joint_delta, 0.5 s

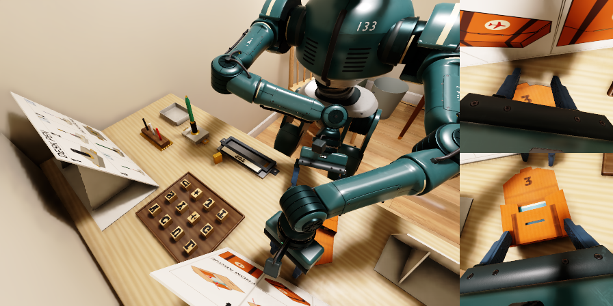R joints 84 -1 -106 104 -141 80 99, 423 117 40, 63 18 -76, 27 -96 0, 96. L joints 76 17 -78 56 -109 85 24, 608 135 18, 8 1 -100, -24 -97 -3, 56. Torso joints 335. Base. Camera 803 174 570, -52 -46 -72, -60 79 -8

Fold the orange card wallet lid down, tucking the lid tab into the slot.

R496500497494501493497500 L492502498501496488497500 B500500500
